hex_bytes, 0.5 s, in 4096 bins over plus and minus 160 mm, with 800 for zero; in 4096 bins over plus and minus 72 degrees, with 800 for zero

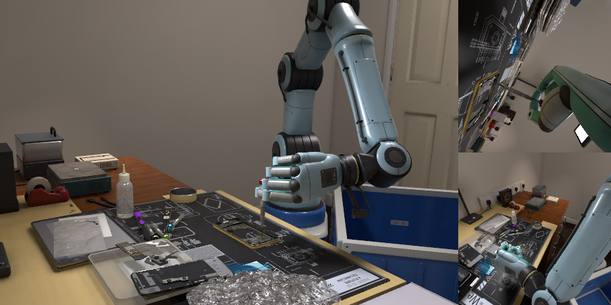R 60 245 819, -89 16 43, -44 -4 -90, 0, tips 21 45 127, 23 64 129, 8 53 75, -12 51 67, -26 49 61. Camera 361, 0 21 98, 100 -2 0

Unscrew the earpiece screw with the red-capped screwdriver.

83C80080D800800800FFF800800800800800800800800800800800800800800800
